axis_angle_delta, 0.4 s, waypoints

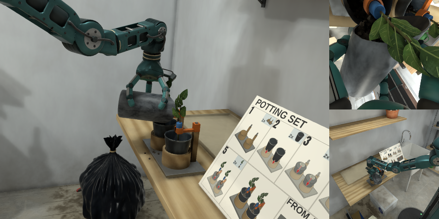R 580 -10 1051, -39 -35 -85, -59 -62 52, 102, tips 0 -74 150, 47 27 153, -44 25 153. Base. Camera -69 -717 1367, 68 66 -32, 71 -70 7

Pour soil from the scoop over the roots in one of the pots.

position: -0.1 0.0 0.1; rotation: 0.98 0.19 0.01 0.4; gripper: 8.7; thumb: 0.0 2.7 0.2; index: -1.3 -0.8 -0.2; middle: 1.1 -0.7 -0.2
base: 0.0 0.0 0.1
